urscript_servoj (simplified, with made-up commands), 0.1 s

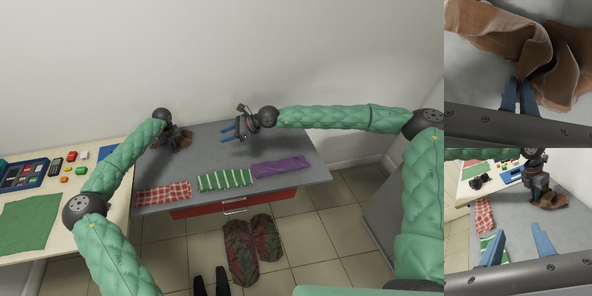R joints 103 44 -101 108 -67 25 -18, 807 1 946, 29 82 -49, 94 -34 0, 45. L joints 96 32 -102 69 -82 83 50, 980 236 775, 0 -1 -100, 24 -97 1, 8. Torso joints 456. Base. Camera 145 148 1645, 64 -13 -75, -28 -96 -7
right: servoj([1.7956, 0.7742, -1.7619, 1.8884, -1.1672, 0.4443, -0.3151])
right: rq_move(151)
left: servoj([1.6718, 0.5599, -1.7827, 1.2030, -1.4342, 1.4426, 0.8668])
left: rq_move(236)
set_torso([0.456])
set_base([0.000, 0.000, 0.0000])

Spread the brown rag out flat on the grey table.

right: servoj([1.7943, 0.7804, -1.7585, 1.8908, -1.1643, 0.4484, -0.3199])
left: servoj([1.6788, 0.5626, -1.7808, 1.2079, -1.4329, 1.4504, 0.8688])
left: rq_move(239)
set_base([0.000, 0.000, 0.0004])
